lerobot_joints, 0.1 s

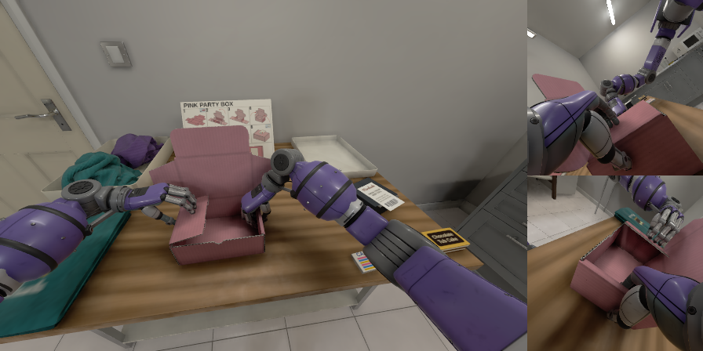R joints 84 20 -46 78 72 -88 -52, 548 -43 22, 1 -12 -99, -4 99 -12, 4, tips 15 37 123, 21 55 125, 4 56 124, -12 56 121. L joints 77 44 -41 69 135 -78 -86, 541 157 98, 2 -66 -75, -2 75 -66, 56, tips 15 -2 125, 21 -71 125, 4 -74 125, -13 -70 122. Torso joints 368. Base. Camera 190 -11 463, 80 -11 -59, -13 -99 0
{"right_j1.pos": 83.7, "right_j2.pos": 19.6, "right_j3.pos": -45.6, "right_j4.pos": 77.5, "right_j5.pos": 71.9, "right_j6.pos": -87.7, "right_j7.pos": -51.6, "right_grip.pos": 4, "right_thumb_x.pos": 15.5, "right_thumb_y.pos": 36.9, "right_thumb_z.pos": 123.3, "right_index_x.pos": 20.6, "right_index_y.pos": 55.5, "right_index_z.pos": 125.2, "right_middle_x.pos": 4.5, "right_middle_y.pos": 56.1, "right_middle_z.pos": 124.2, "right_ring_x.pos": -11.7, "right_ring_y.pos": 55.8, "right_ring_z.pos": 121.1, "left_j1.pos": 76.9, "left_j2.pos": 43.9, "left_j3.pos": -40.9, "left_j4.pos": 68.8, "left_j5.pos": 134.6, "left_j6.pos": -78.2, "left_j7.pos": -85.5, "left_grip.pos": 58, "left_thumb_x.pos": 15.0, "left_thumb_y.pos": -1.8, "left_thumb_z.pos": 125.2, "left_index_x.pos": 20.8, "left_index_y.pos": -70.9, "left_index_z.pos": 124.9, "left_middle_x.pos": 4.3, "left_middle_y.pos": -73.9, "left_middle_z.pos": 124.7, "left_ring_x.pos": -12.6, "left_ring_y.pos": -69.8, "left_ring_z.pos": 121.6, "t1.pos": 368.2, "forward.pos": 0.0, "left.pos": 0.0, "turn_left.pos": 0.0}

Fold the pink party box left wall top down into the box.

{"right_j1.pos": 83.5, "right_j2.pos": 19.4, "right_j3.pos": -45.8, "right_j4.pos": 76.8, "right_j5.pos": 71.7, "right_j6.pos": -87.4, "right_j7.pos": -52.2, "right_grip.pos": 0, "right_thumb_x.pos": 15.4, "right_thumb_y.pos": 63.4, "right_thumb_z.pos": 111.4, "right_index_x.pos": 19.8, "right_index_y.pos": 40.4, "right_index_z.pos": 119.0, "right_middle_x.pos": 4.6, "right_middle_y.pos": 51.5, "right_middle_z.pos": 122.7, "right_ring_x.pos": -11.5, "right_ring_y.pos": 53.4, "right_ring_z.pos": 120.1, "left_j1.pos": 77.6, "left_j2.pos": 44.2, "left_j3.pos": -41.8, "left_j4.pos": 69.5, "left_j5.pos": 132.9, "left_j6.pos": -77.7, "left_j7.pos": -84.4, "left_grip.pos": 52, "left_thumb_x.pos": 15.0, "left_thumb_y.pos": -5.0, "left_thumb_z.pos": 125.1, "left_index_x.pos": 20.8, "left_index_y.pos": -68.6, "left_index_z.pos": 124.8, "left_middle_x.pos": 4.3, "left_middle_y.pos": -72.7, "left_middle_z.pos": 124.7, "left_ring_x.pos": -12.6, "left_ring_y.pos": -67.8, "left_ring_z.pos": 121.6, "t1.pos": 367.9, "forward.pos": 0.0, "left.pos": 0.0, "turn_left.pos": 0.0}
